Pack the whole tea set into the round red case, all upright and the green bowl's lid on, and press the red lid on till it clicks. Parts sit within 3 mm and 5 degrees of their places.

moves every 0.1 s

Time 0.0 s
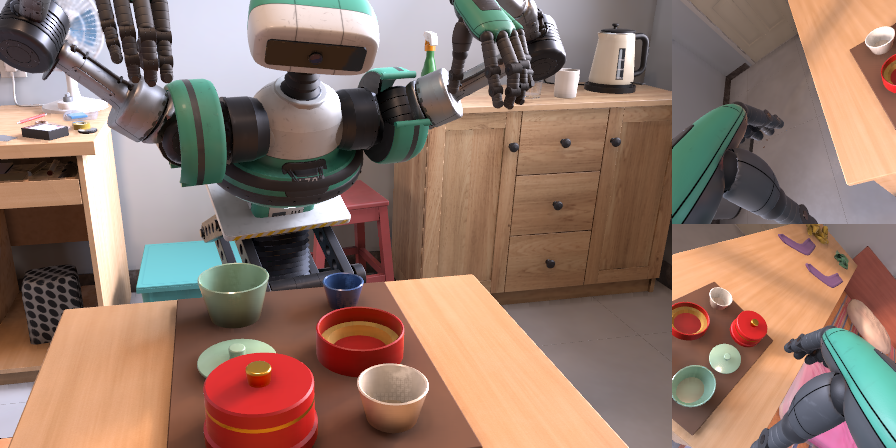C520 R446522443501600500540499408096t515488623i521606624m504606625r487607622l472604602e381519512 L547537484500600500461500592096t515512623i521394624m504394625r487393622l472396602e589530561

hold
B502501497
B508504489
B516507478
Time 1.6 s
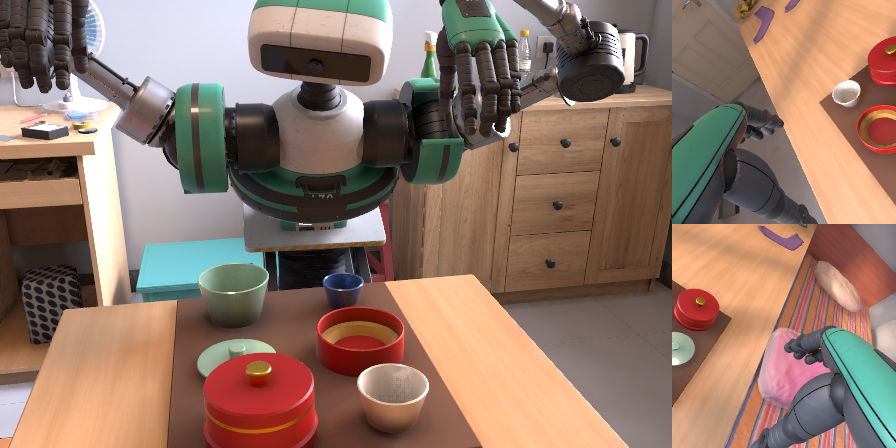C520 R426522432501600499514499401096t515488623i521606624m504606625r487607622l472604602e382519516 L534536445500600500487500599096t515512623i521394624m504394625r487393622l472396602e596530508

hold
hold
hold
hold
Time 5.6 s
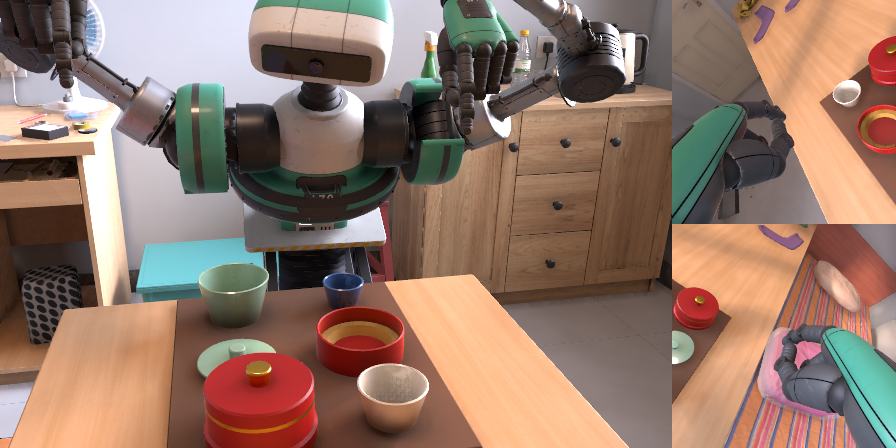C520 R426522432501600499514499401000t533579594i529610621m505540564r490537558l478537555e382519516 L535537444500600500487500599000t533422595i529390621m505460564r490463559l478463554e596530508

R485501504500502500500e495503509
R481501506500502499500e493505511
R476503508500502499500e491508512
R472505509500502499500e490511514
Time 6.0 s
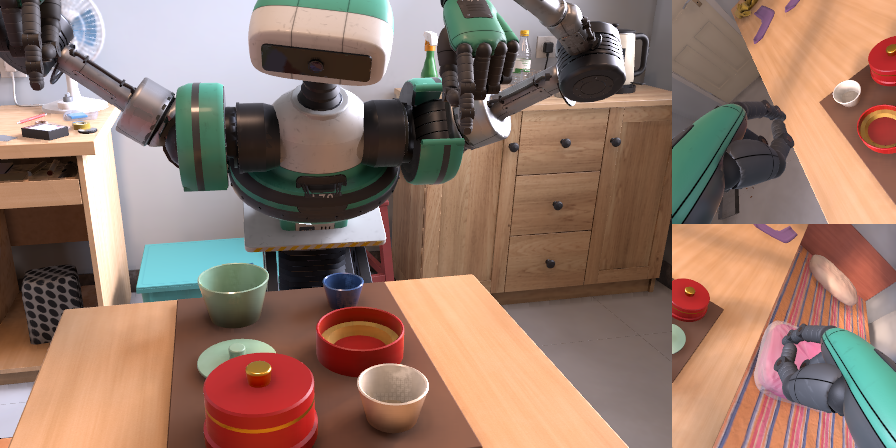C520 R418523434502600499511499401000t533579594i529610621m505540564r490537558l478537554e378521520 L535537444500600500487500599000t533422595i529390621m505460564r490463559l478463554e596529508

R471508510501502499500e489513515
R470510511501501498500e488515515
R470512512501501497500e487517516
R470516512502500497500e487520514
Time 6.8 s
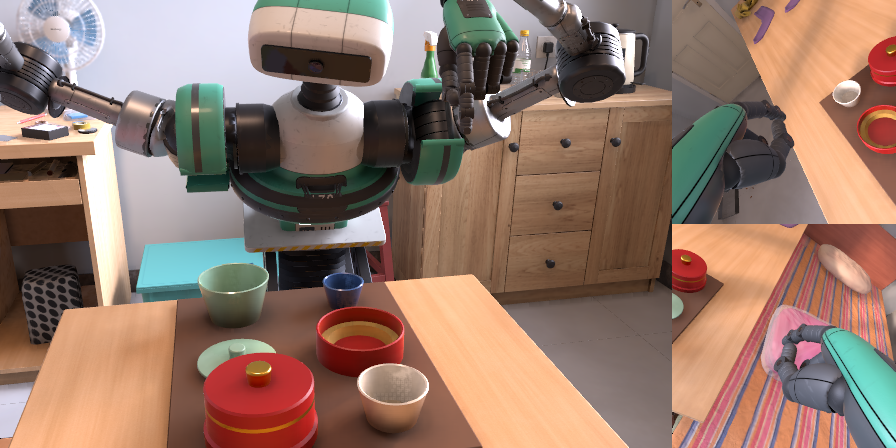C520 R394539443513599503515501401000t533579594i529610621m505540564r490537558l478537554e368539531 L534537444500600500487500599000t533422595i529390621m505460564r490463559l478463554e596530508

R494528505502491496500e491527500
R501527503502489496500e492526496
R507527501502488497500e494526491
R513526499502486498500e496523487
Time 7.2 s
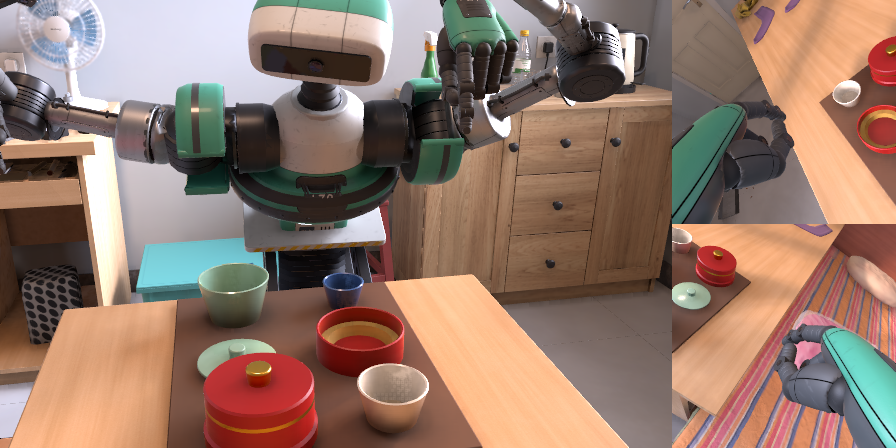C520 R395550444517598508531502405000t533579594i529610621m505540564r490537558l478537554e364551530 L534537445500600500487500599000t533422595i529390621m505460564r490463559l478463554e596530508

R519524497501485498500e497522484
R524520497500483499500e498520481
R527516497500483501500e500516479
R530514497500483502500e502511478
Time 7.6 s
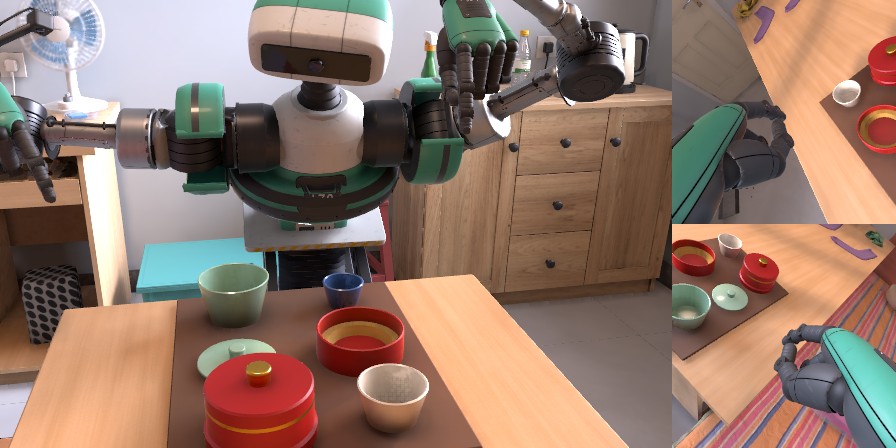C520 R406559443515598512553503415000t533579594i529610621m505540564r490537558l478537554e364559522 L534537445500600500486500599000t533422595i529390621m505460564r490463559l478463554e596530508

R531512497499483502500
R530508499499483503500
R529505501498483505500e504502478 L500499501
R527505501498484506500e505497482 Le500497502
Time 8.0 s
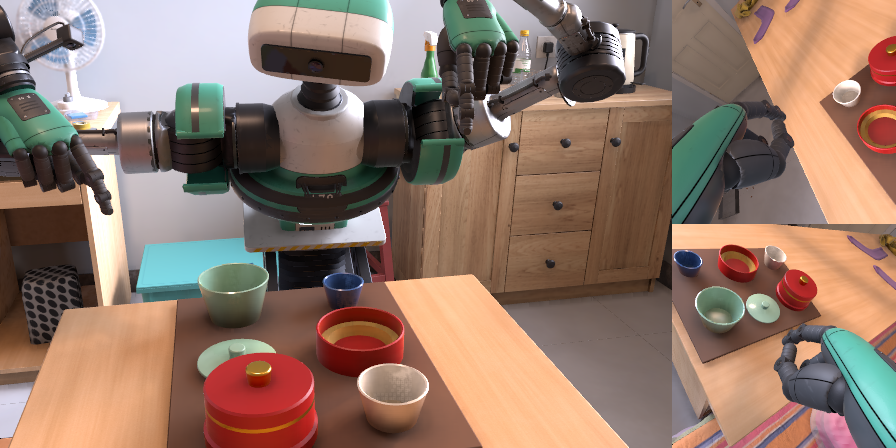C520 R418562443506599513573505432000t533579594i529610621m505540564r490537558l478537554e365562513 L535536444500600500487500599000t533422595i529390621m505460564r490463559l478463554e596529508

R525504502498486506500e505493485 Le500498501
R523502502498487505500e505494486 Le499501500
R520502502498488505500e505494487
R516501503498490506500e504494488
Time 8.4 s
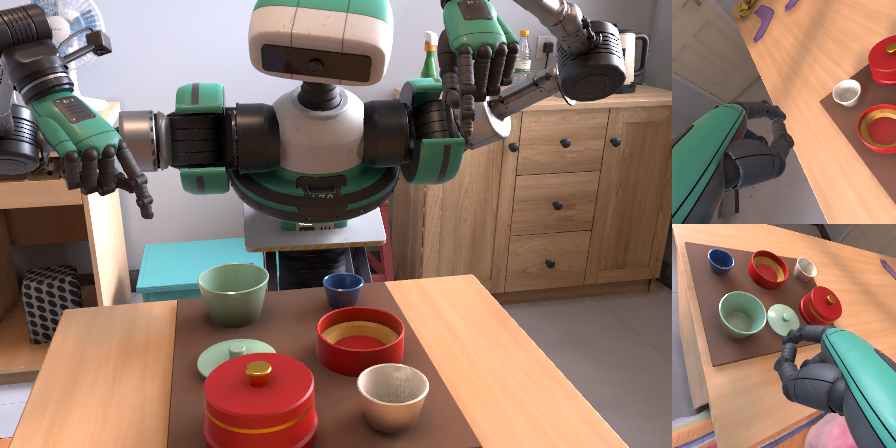C520 R427564443495599510584510446000t533579594i529610621m505540564r490537558l478537554e367559507 L535537444500600501486499599000t533422595i529390621m505460564r490463559l478463554e596529509

R513500504499492505500e504492492 Le499501498
R511501503499493504500e504493494
R509501502499495504500e503495496
R506500501499496503500e502495497
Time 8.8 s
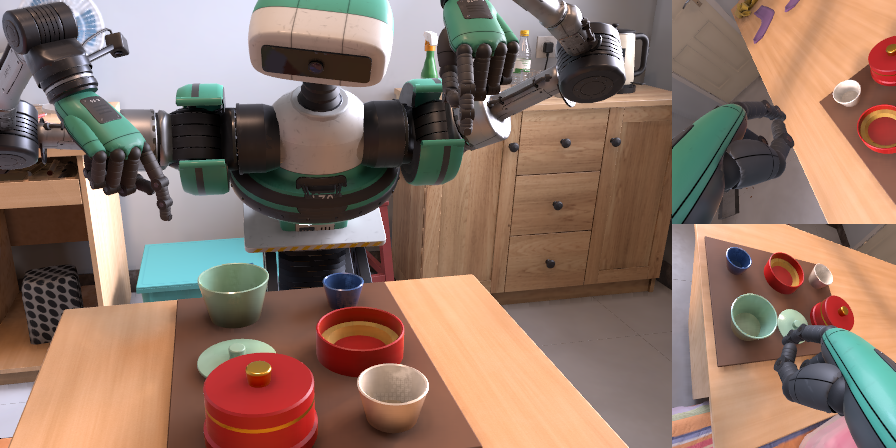C520 R431564444487599508587515454000t533579594i529610621m505540564r490537558l478537554e369556504 L535537444500600501486500599000t533422595i529390621m505460564r490463559l478463554e596530508

R503499502499497502500
hold
hold
hold
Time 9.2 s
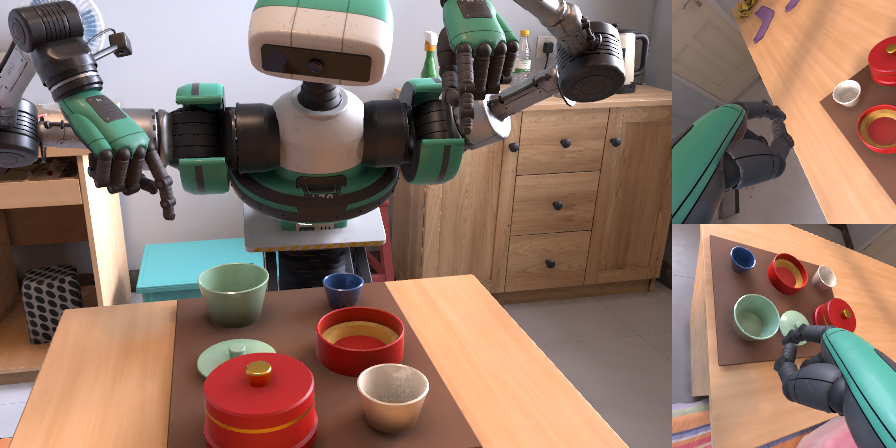C520 R432564445486599507588516456000t533579594i529610621m505540564r490537558l478537554e369555503 L535537444500600500487500599000t533422595i529390621m505460564r490463559l478463554e596530508

R502501500 L492506502501505500500
R504503501 L484512504502510499500
R505504501 L477517505502514499500
R505505500 L473520506502517499500
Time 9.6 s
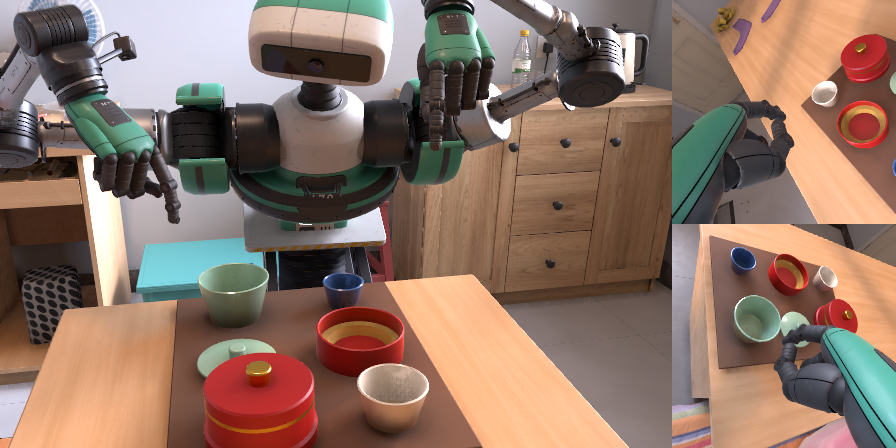C520 R433565445486599507588516455000t533579594i529610621m505540564r490537558l478537554e369556503 L529541446501600502499498600000t533422595i529390621m505460564r490463559l478463554e595531506

R506507501 L471522506503519499500
R507508501 L471521506503519499500
R508509501 L471521506503518500500
R509510502 L471522507503518500500e494506490
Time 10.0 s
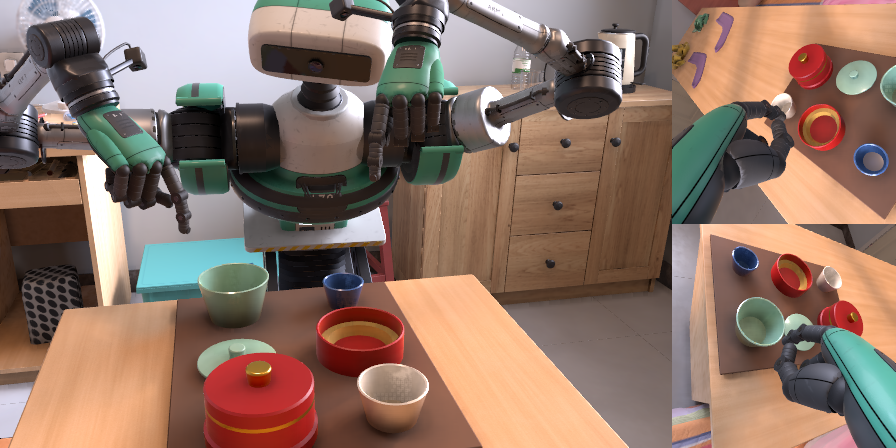C520 R437569445486599507588516455000t533579594i529610621m505540564r490537558l478537554e369556503 L515552449504600507529492595000t533422595i529390621m505460564r490463559l478463554e593535501

R510510502 L471522507503518499500
R510510502 L472521507503518499500
R510510502 L471522506503518500500
R509509501 L471523505503518500500
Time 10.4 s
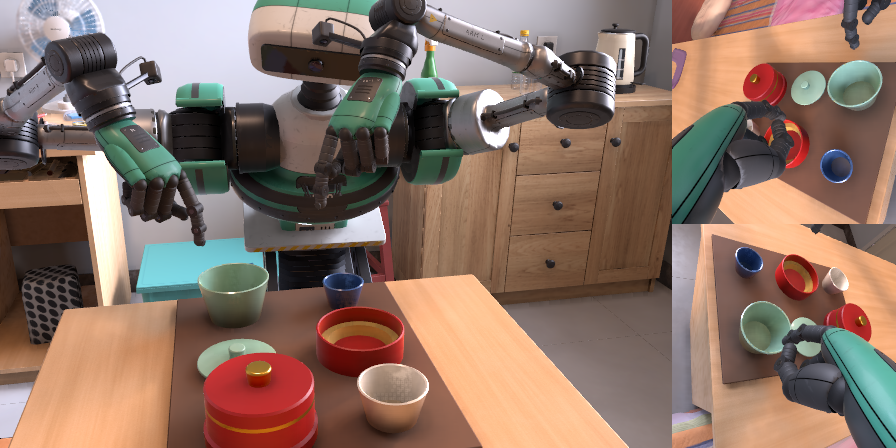C520 R441574446486599507588516455000t533579594i529610621m505540564r490537558l478537554e370557502 L503561452508599509554488583000t533422595i529390621m505460564r490463559l478463554e589538496

R508508501 L472523504503519499500
R507507501 L473524504502518499500
R505505501 L473525502502513500500e486509487
R505504501 L474526500501508500500e485507488
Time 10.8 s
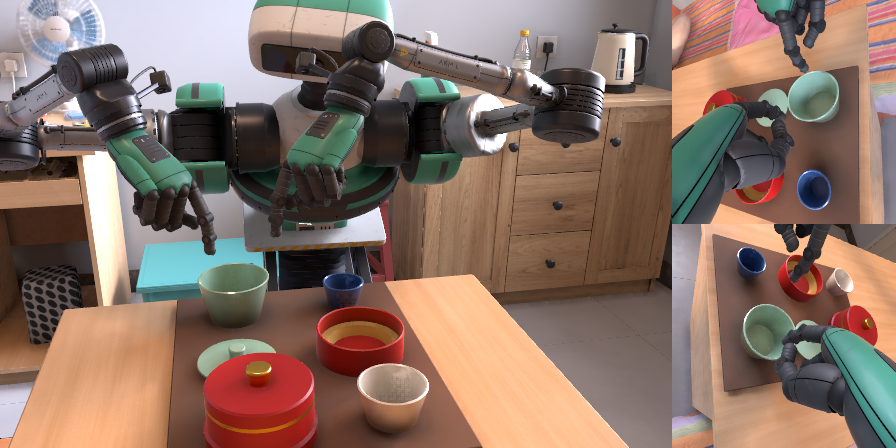C520 R444577446486599507588516455000t533579594i529610621m505540564r490537558l478537554e370557502 L491572453512599511571484569000t533422595i529390621m505460564r490463559l478463554e583543489

R504503501 L479521499e488505491
R503503501 L486516499
R501501500 L493507500
hold
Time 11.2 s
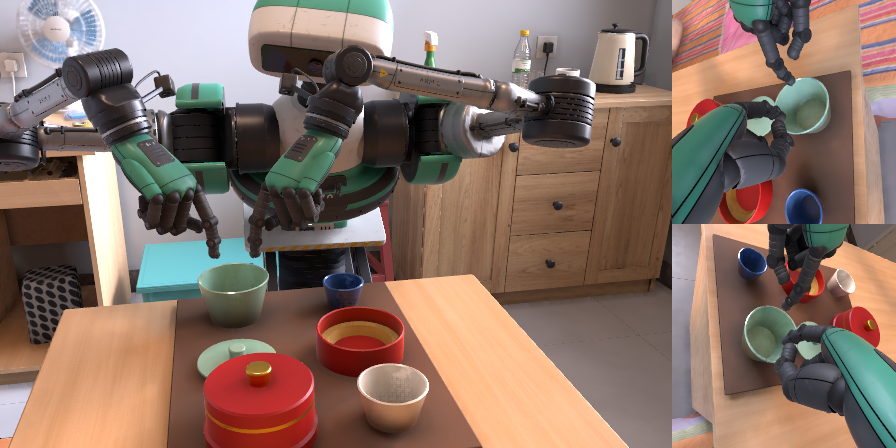C520 R445578446486599507588516455000t533579594i529610621m505540564r490537558l478537554e370557501 L486578453512599511572484568000t533422595i529390621m505460564r490463559l478463554e579544486

hold
hold
R499506500 L498507501
R499512500 L497514503
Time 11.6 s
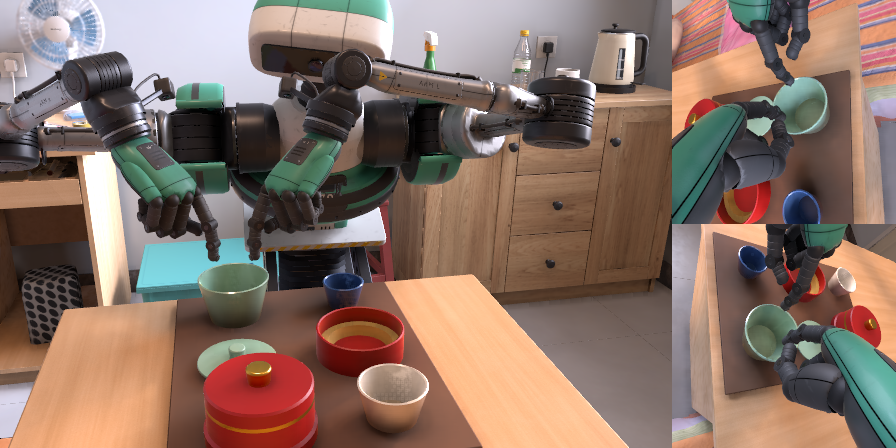C520 R444580446486599507588516455000t533579594i529610621m505540564r490537558l478537554e370557502 L485580453512599510572484568000t533422595i529390621m505460564r490463559l478463554e579545486

R499518500 L497520503
R499519500 L498521503
R499516500 L498517502
R499511500 L500512501
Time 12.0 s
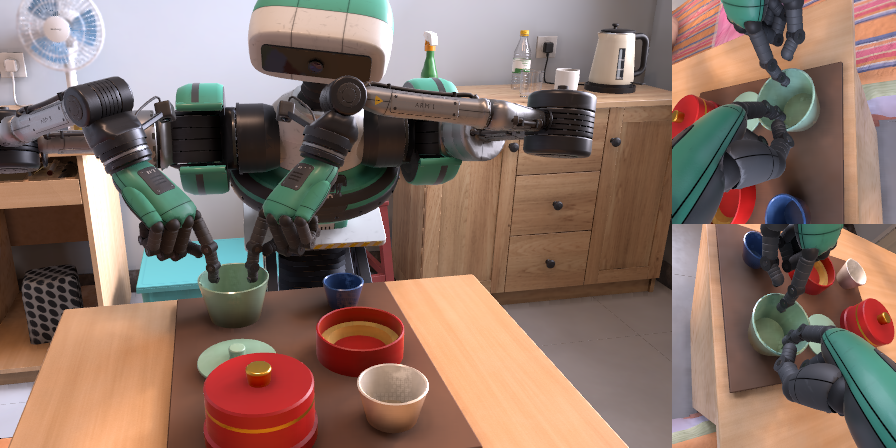C520 R444587446486599507588516455000t533579594i529610621m505540564r490537558l478537554e369560504 L484588454512599510572484568000t533422595i529390621m505460564r490463559l478463554e579548485

R495505500 L505506501
R491502499 L510502502
R489500499 L511499502
R490499499 L511499502e510499506
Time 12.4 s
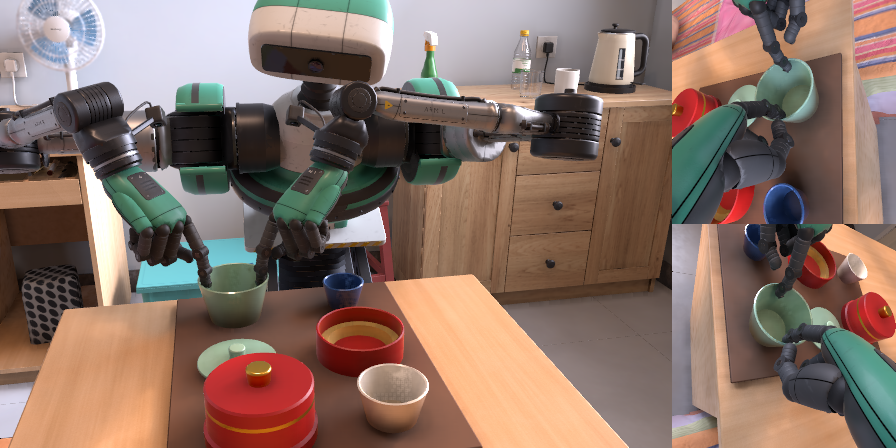C520 R440588445486599507588516455000t533579594i530613620m505540564r490537558l478537554e368561506 L488589454511599510572485568000t533422595i531387620m505460564r490463559l478463554e582550486

R493499499 Le506498504
R497498500i498498501 L504499500i497504502
R498496500i497496502 L502497500
R499494500i496495503 L501495500i496506503
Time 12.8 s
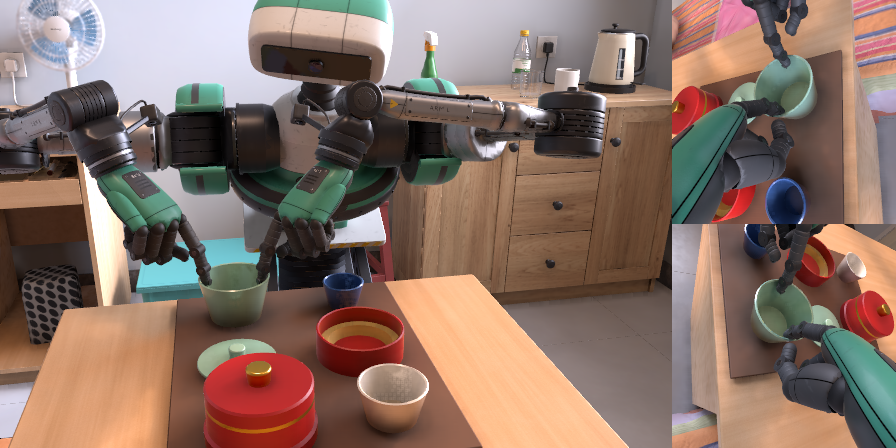C520 R439587445486599507588516456000t533579594i532617618m505540564r490537558l478537554e367561507 L489588454511599510572485567000t533422595i531383618m505460564r490463559l478463554e584549487

R499491500i496493504 L501491500500500500500i496508503
R499489500i496492504 L501489500i496509504
R499488500i496489505 L501488501i496510504
R498489500500501500500i495487505 L501489501i495510504
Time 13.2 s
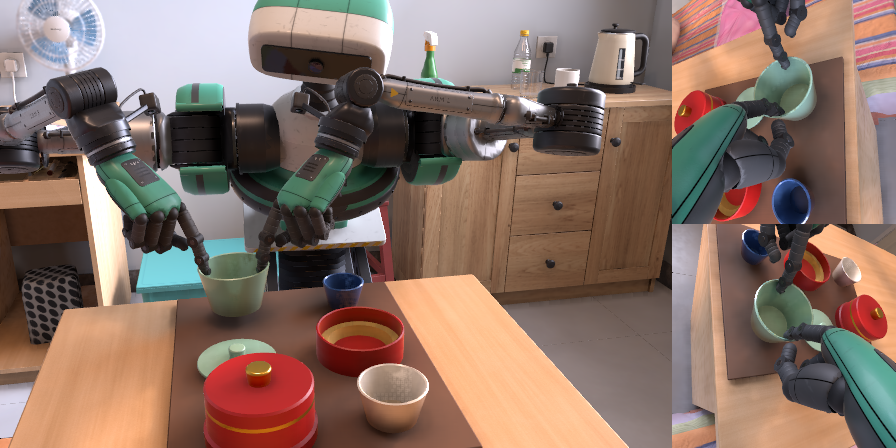C520 R440584445486599507588516456000t533579594i531617619m505540564r490537558l478537554e368560505 L489584454511599510573485567000t533422595i531384619m505460564r490463559l478463554e583548487

R498493500i495486505 L502493500i495512505
Ri495485505
Ri495485505 L502499500i495513505
Li494514505
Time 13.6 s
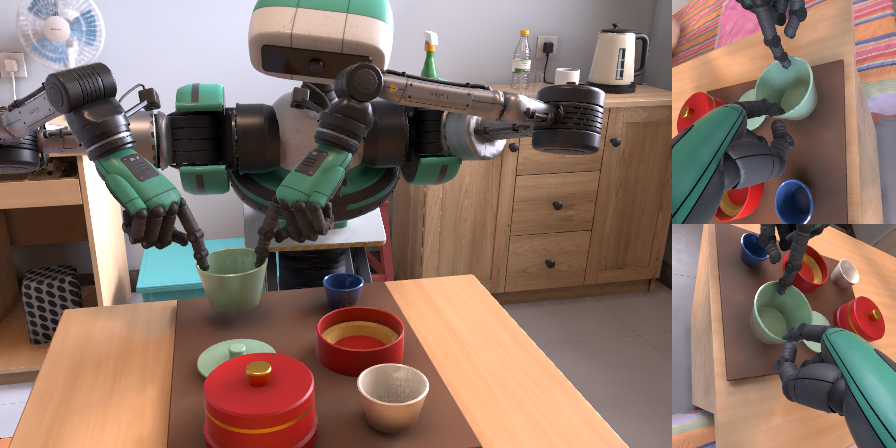C520 R440582445486599507588515456000t533579594i530614620m505540564r490537558l478537554e368560505 L489583454511599510573485567000t533422595i531384619m505460564r490463559l478463554e583548487

R498497500i494485505 L502498500i494515506
R499492499i494484505 L503493499i494516506
R502486498i494483505 L506486498i494517506
R510482494i494482505e507490486 L514483494i494519506
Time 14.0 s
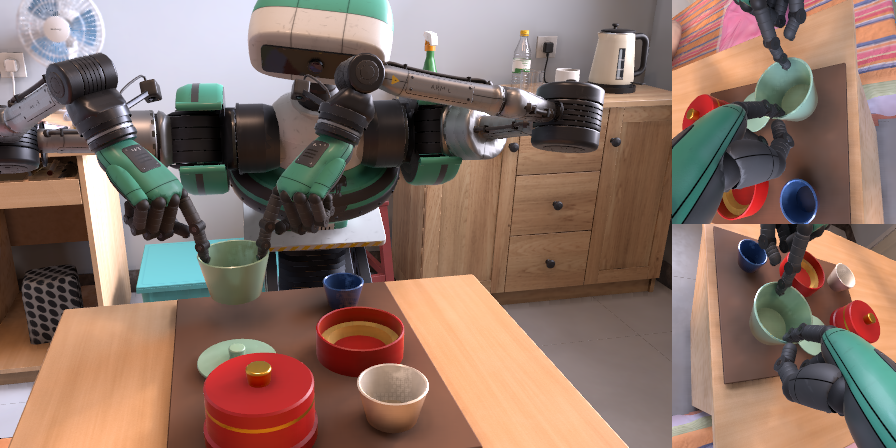C520 R441578445487599507589515456000t533579594i530613620m505540564r490537558l478537554e369559503 L489579454511599510573485566000t533422595i530386620m505460564r490463559l478463554e583547487

R519483488e511486478 L523484488i494520506
R530488482i494482505e517486470 L533489483
R537496478e521487466 L542497478i493519505
R542499475i493482506e526487465 L547501475
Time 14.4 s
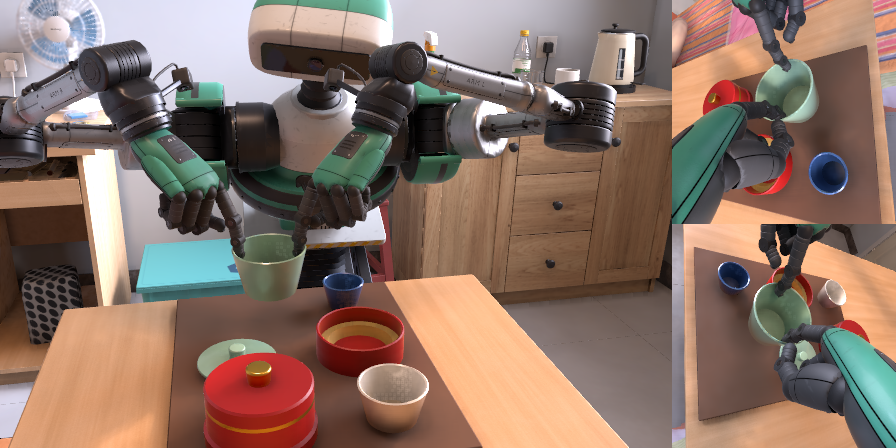C520 R456575437486599508589516456000t533579594i530612620m505540564r490537558l478537554e376553491 L503575446510599510573485566000t533422595i529389621m505460564r490463559l478463554e589547491

R543499474e530487466 L548500475i493519504
R541499475i493481505e531489469 L547500477i494518504
R539498477e531490473 L545500478
R533500480 L540501480
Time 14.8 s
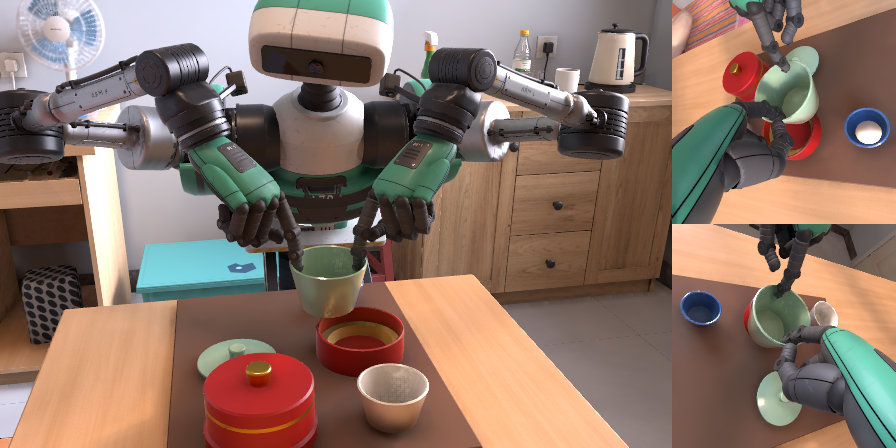C520 R474574428486599508589516457000t533579594i529610622m505540564r490537558l478537554e390548478 L520576436510599510573486566000t533422595i529390621m505460564r490463559l478463554e596551496

R526502483 L534503483e508501508
R516505488 L524506489e506501506
R508507493 L516508494500498498500
R501507496 L510508498
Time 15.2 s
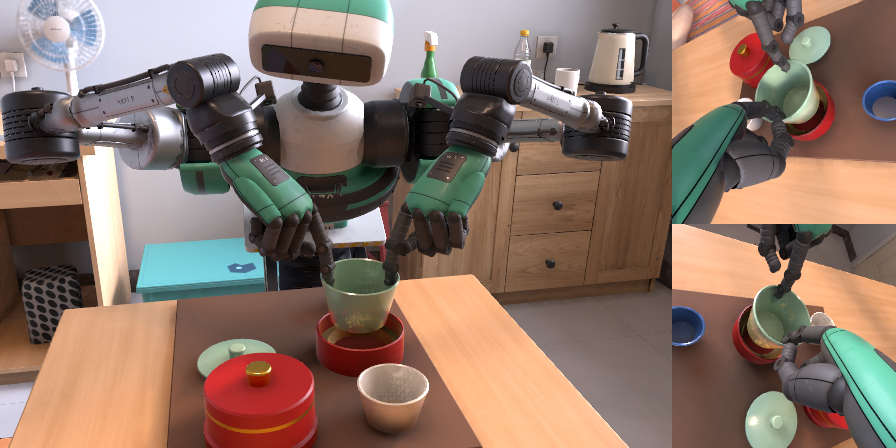C520 R482577424487599508589516457000t533579594i529609622m505540564r490537558l478537554e398547472 L527578432511599510573485567000t533422595i529390621m505460564r490463559l478463554e598553498

Li494517505
L505500500
hold
Li494519505
hold
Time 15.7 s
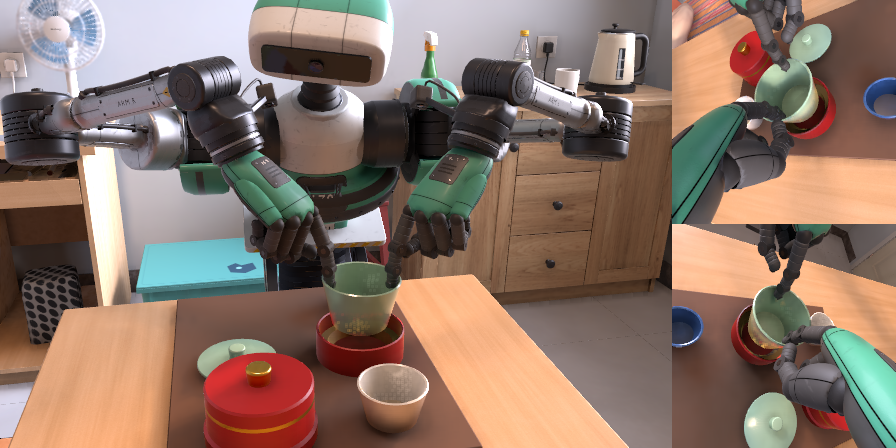C520 R482577423487599507589515457000t533579594i529610622m505540564r490537558l478537554e398547472 L528578432511599510573485567000t533422595i529389621m505460564r490463559l478463554e598553498

R496501499 L504501500
R497504498i495484504 L503505499
R497509497 L502510498
R498514497 L502514497i495519504
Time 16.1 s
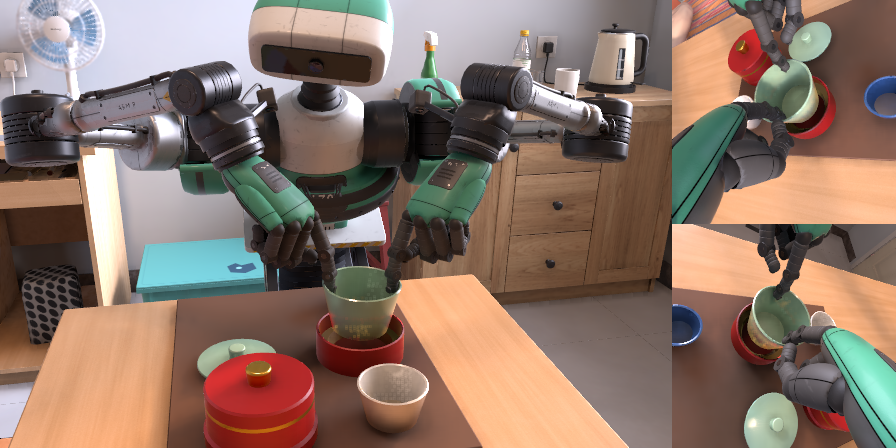C520 R482579423487599507589515457000t533579594i529609622m505540564r490537558l478537554e398548472 L527580432511599510573485567000t533422595i528390622m505460564r490463559l478463554e598554498

R498516498 L502516498
R498514498 L502514499
R498510499 L502511500
R498506500i495485503 L502507500i496514503
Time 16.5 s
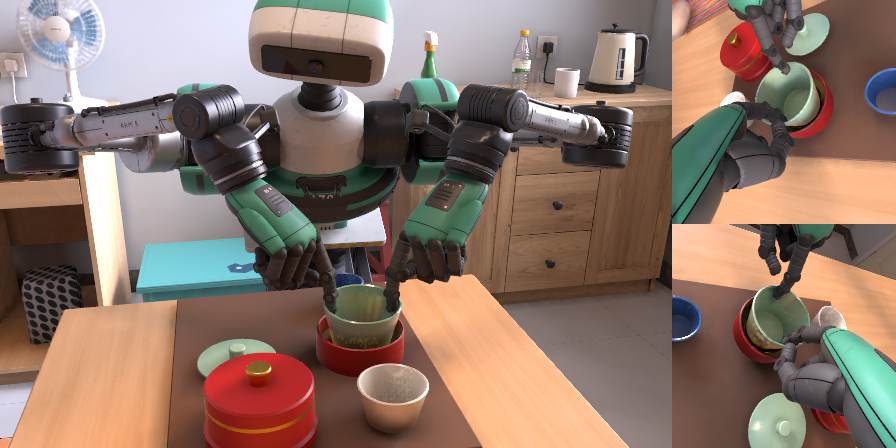C520 R483585422487599508589515456000t533579594i528608622m505540564r490537558l478537554e397551471 L527586431511599510573485567000t533422595i528394622m505460564r490463559l478463554e599556498

R497504500 L503504500
R497502499i495487503 L503503500i496513503
R497501499 Li496512503
R498500499
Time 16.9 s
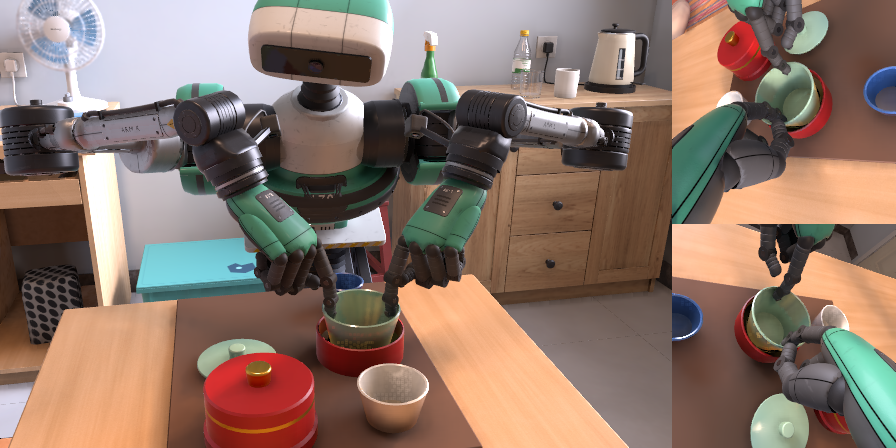C520 R483587423487599507589515456000t533579594i528607622m505540564r490537558l478537554e397551471 L527587431511599510573485567000t533422595i528394622m505460564r490463559l478463554e599557498

R500500499i496489503 L501501499i496511503
R503500499 L498501499i496510503
R505500499i497491502 L495501498i496509502
R504500500 Li497508502
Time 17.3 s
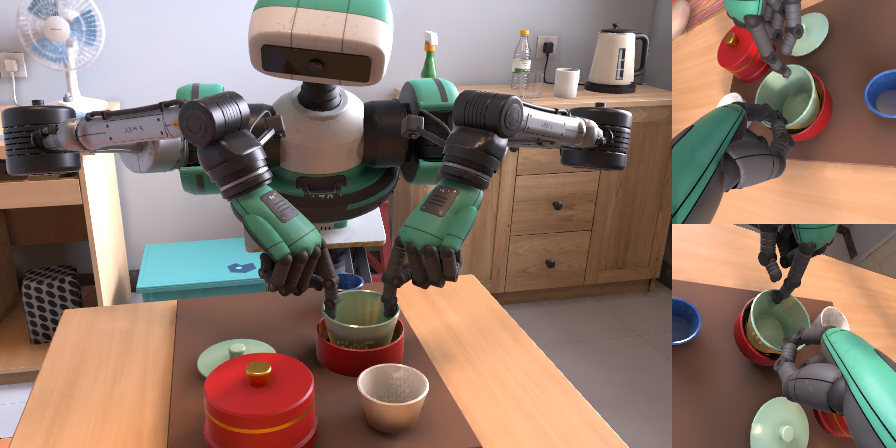C520 R484587422487599507588515456000t533579594i526602624m505540564r490537558l478537554e398551471 L525587430511599510573485567000t533422595i526398624m505460564r490463559l478463554e598557497

Ri498497500 Li499504501
Ri499500500 L501501500i499500500
Ri500499501 Li500500499
R500498500i500500501 L500499500i500499500
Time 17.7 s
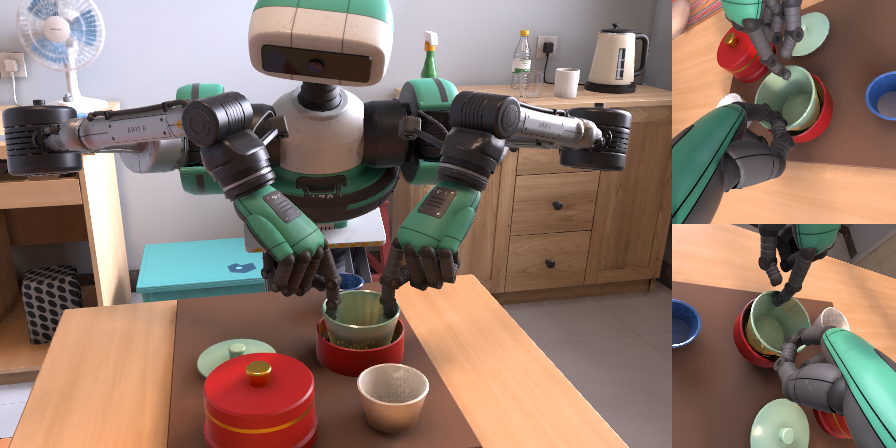C520 R485587422486599507588515455000t533579594i526602624m505540564r490537558l478537554e399551471 L525588430511599510572485567000t533422595i526398623m505460564r490463559l478463554e598557497

R500490500i501503499 L500491500
R501482497i501504499 L500482497i501498500
R506479484i502506498e515489494 L503480484i502495498e490489493
R510483470i502505498e526490489 L505483469i502493498e483490487
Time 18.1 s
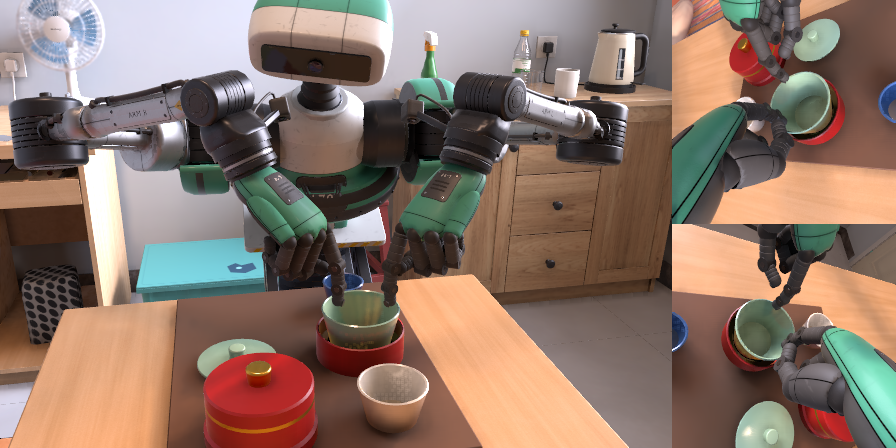C520 R486581420487599507588515455000t533579594i527606623m505540564r490537558l478537554e402548469 L525582427512599510572484568000t533422595i527395623m505460564r490463559l478463554e595554495

R513491457i502504498e535494485 L508491456e476494481
R515497451e542499484 L509498450e471499478
R514501453e544501485 L509502453e470499480
R513502460e542502489 L507503460
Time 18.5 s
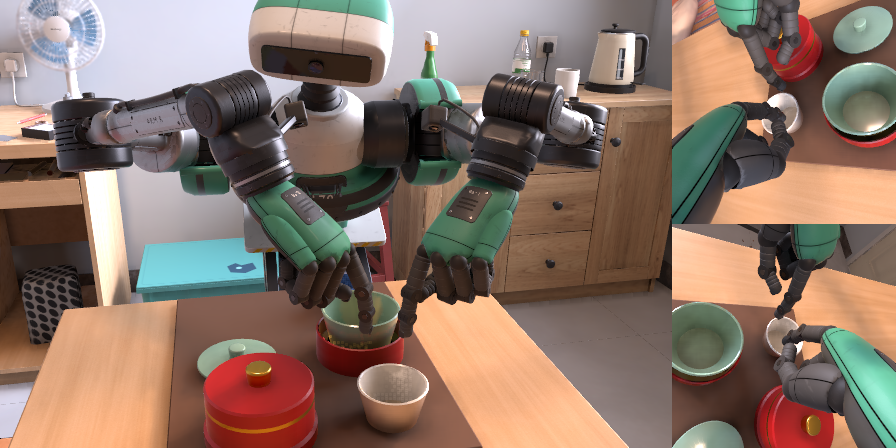C520 R492579398486599509588516455000t533579594i529610621m505540564r490537558l478537554e419547463 L529580406511599512572484567000t533422595i528390622m505460564r490463559l478463554e584553486

R509507474e529503493 L504506473
R506510485 L502510485
R502507493 L501508494
hold
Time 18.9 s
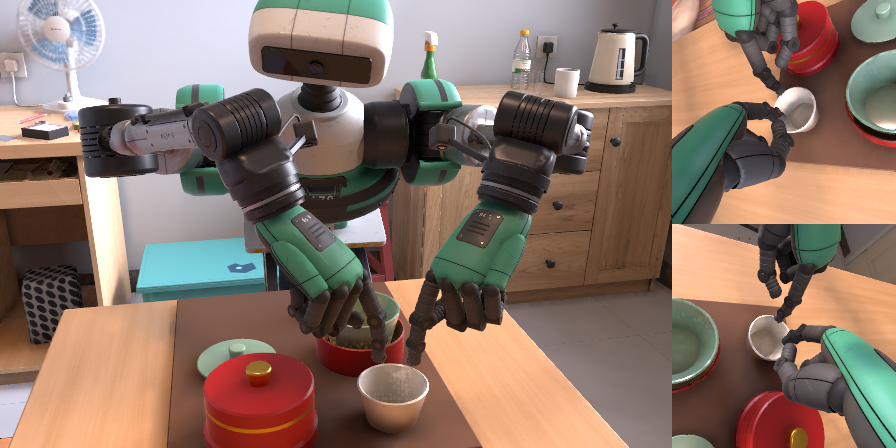C520 R494582392486599508588516455000t533579594i529610621m505540564r490537558l478537554e428549461 L530583400511599511572484567000t533422595i528390622m505460564r490463559l478463554e577554483

hold
R500500501
R500502501 L500501500
R500507501 L499505500
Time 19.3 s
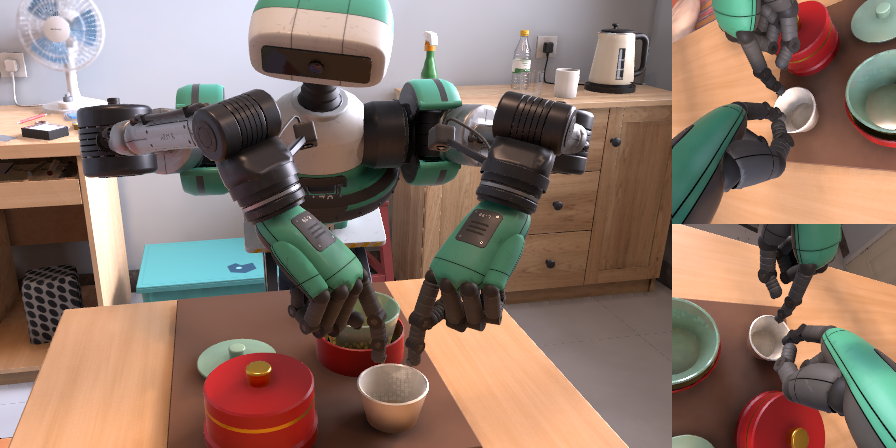C520 R494583393486599507588516455000t533579594i529610621m505540564r490537558l478537554e427549461 L530584400511599511572484568000t533422595i528390622m505460564r490463559l478463554e578554483

R499513502 L497510501
R499517502 L497514501
R500518501 L498516500
R500515501 L499513500
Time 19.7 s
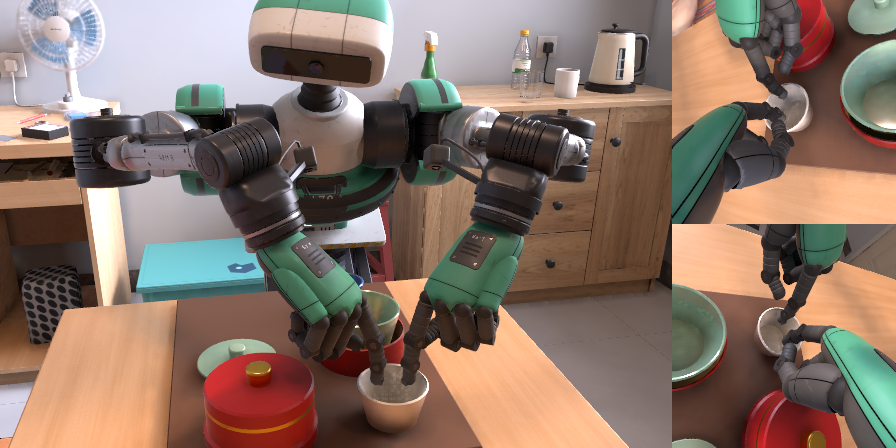C520 R494590393486599508588516455000t533579594i529610621m505540564r490537558l478537554e425552461 L529590400511599511572484568000t533422595i528390622m505460564r490463559l478463554e579557483

R499511501 L501510501
R495505500 L505504502
R492501499 L509501502
R490499499 L510500502
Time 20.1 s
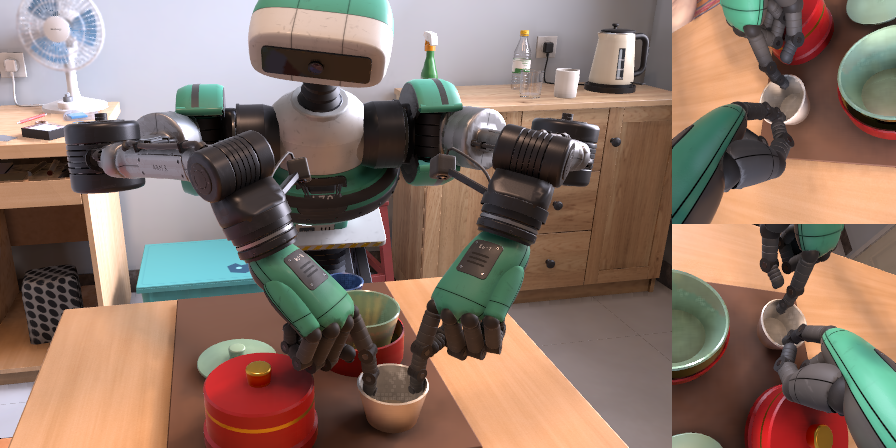C520 R492592393486599507588516455000t533579594i529610621m505540564r490537558l478537554e423554461 L531592400511599510572485568000t533422595i528390622m505460564r490463559l478463554e580558484

R491499499 L508500501i501499499
L505499501i500501500
Ri498498501 Li499504501
R499497500 L502497501i498505502
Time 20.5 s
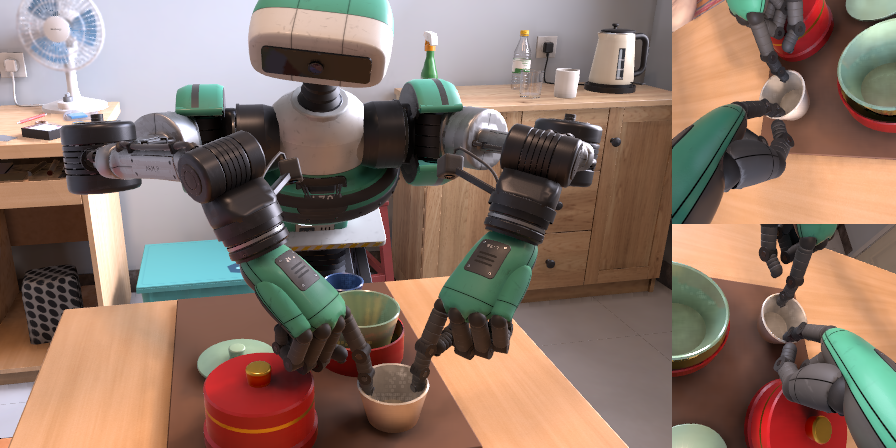C520 R490592393486599508588516455000t533579594i531615619m505540564r490537558l478537554e422554461 L533592401511599510572485567000t533422595i531386619m505460564r490463559l478463554e582558484

R499494500 L502494500i497506502
R499490500i497495502 L501491500
R499488500i497492504 L501489501i497506502
R498488500i496491504 L501488501e498491500
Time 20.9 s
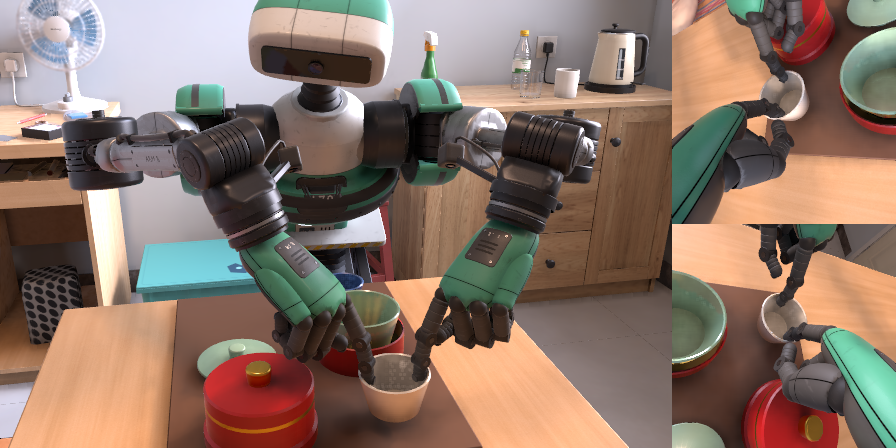C520 R490588393486599507588516456000t533579594i530614619m505540564r490537558l478537554e422553461 L533588401511599510572485567000t533422595i530386619m505460564r490463559l478463554e581557484

R498489500i497492503 L501489500
R498492500i496492503 L502493500i497506503
Ri496491504
Ri496490504 L502499500i496508504
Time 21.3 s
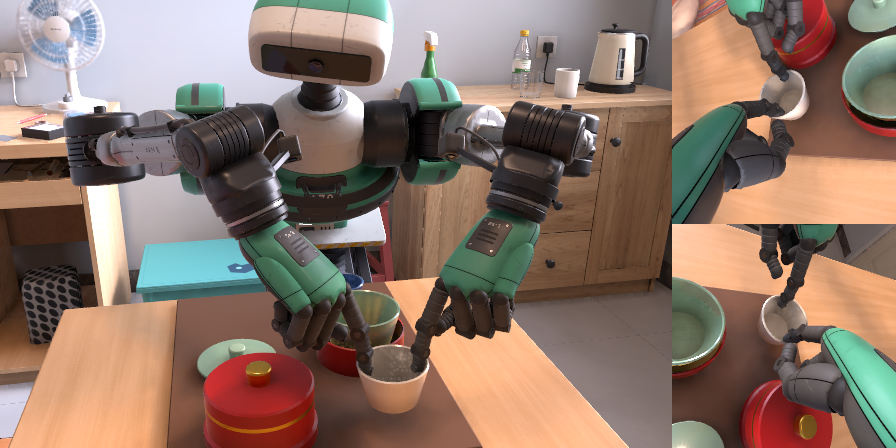C520 R490586393486599507588516456000t533579594i529613621m505540564r490537558l478537554e423551461 L533586401511599510573485567000t533422595i530385619m505460564r490463559l478463554e580555484

Li496510504
Ri497490503 Li496511504
Ri497490503 Li496513505
Ri497491503 Li495513505
